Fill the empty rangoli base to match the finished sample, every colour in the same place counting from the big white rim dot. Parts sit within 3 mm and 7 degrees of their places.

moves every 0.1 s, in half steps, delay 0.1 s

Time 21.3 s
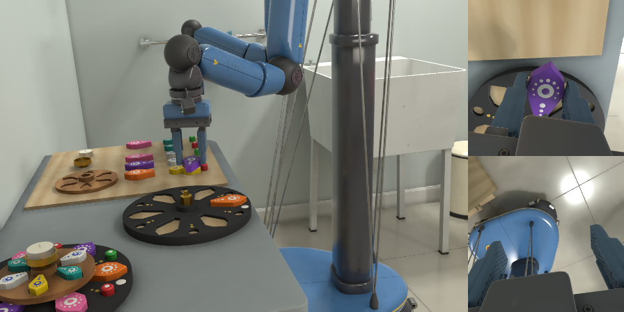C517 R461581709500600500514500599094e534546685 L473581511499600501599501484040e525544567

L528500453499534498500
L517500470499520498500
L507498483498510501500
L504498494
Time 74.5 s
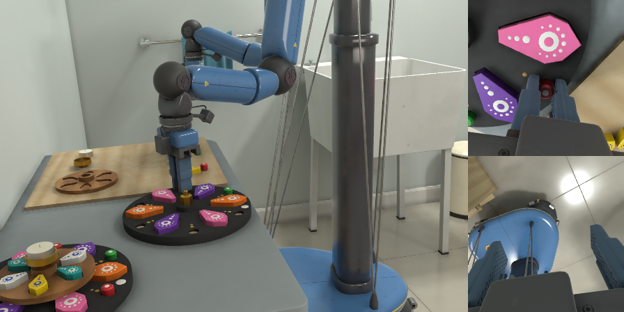C517 R461581709500600500514500599094e534546685 L465593509500600500442500582016e521544564

L500500500
hold
hold
L500490500
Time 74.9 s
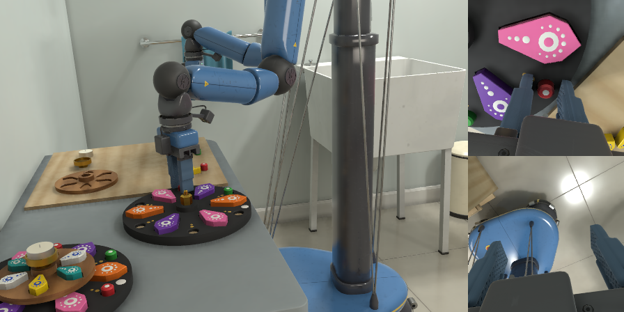C517 R461581709500600500514500599094e534546685 L465593509500600500442500582029e521544564

L500474500
L500458509
L501450524
L502460546
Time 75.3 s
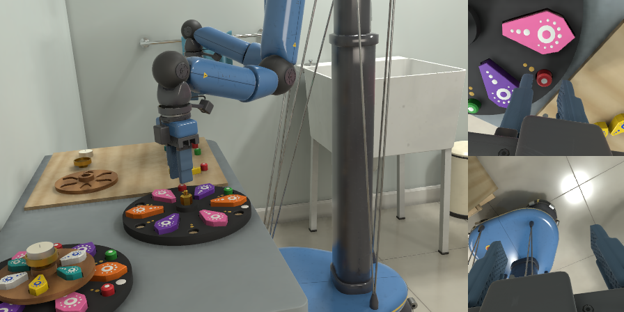C517 R461581709500600500514500599094e534546685 L465585511500600500442500582029e522544565

L504480569500498500500
L506496590
L506500606500498500500
L506500615
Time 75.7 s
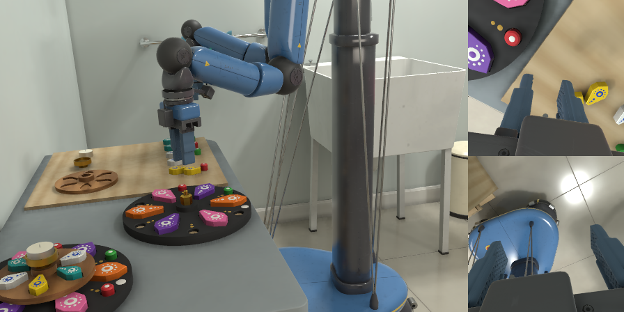C517 R461581709500600500514500599094e534546685 L466583530500600500441500581029e529545574

L505500617502498499500
L507502616502498499500
L507502616
L506502615503498501500
